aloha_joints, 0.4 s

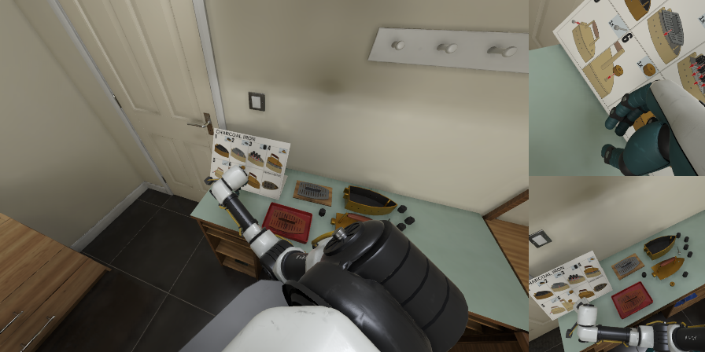R joints 19 3 86 -18 -74 35, 534 -310 119, -1 0 -100, 82 -57 0, 16, tips 15 31 124, 24 63 125, 7 63 126, -10 41 66, -21 39 60. Torso joints 458. Base. Camera 52 -57 762, 53 -46 -72, -66 -75 0
[0.331, 0.054, 1.496, -0.315, -1.296, 0.610, 0.17, 0.015, 0.031, 0.124, 0.024, 0.063, 0.125, 0.007, 0.063, 0.126, -0.010, 0.041, 0.066, -0.021, 0.039, 0.060, 0.458, 0.000, 0.000, 0.000]

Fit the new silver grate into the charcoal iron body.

[0.326, 0.060, 1.502, -0.308, -1.294, 0.612, 0.17, 0.015, 0.031, 0.124, 0.024, 0.063, 0.125, 0.007, 0.063, 0.126, -0.010, 0.041, 0.065, -0.021, 0.039, 0.059, 0.458, -0.005, -0.006, -0.020]
